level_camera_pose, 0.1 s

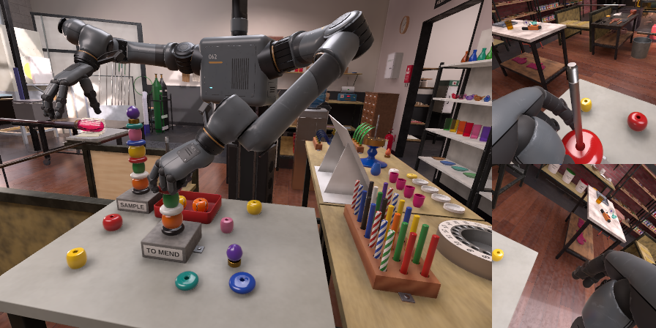R -473 93 729, 0 100 0, -43 0 -90, 96, tips 17 -13 122, 29 106 123, 6 107 125, -18 107 121. L -167 234 542, -31 87 40, 72 -6 69, 32, tips 17 -12 124, 26 -77 125, 6 -45 64, -14 -43 56. Camera 401, 1 31 95, 100 -3 0
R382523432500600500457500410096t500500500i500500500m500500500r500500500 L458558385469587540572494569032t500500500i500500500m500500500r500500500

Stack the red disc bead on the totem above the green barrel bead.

L458559385469587539572494569016t503479497i498521495m500501501
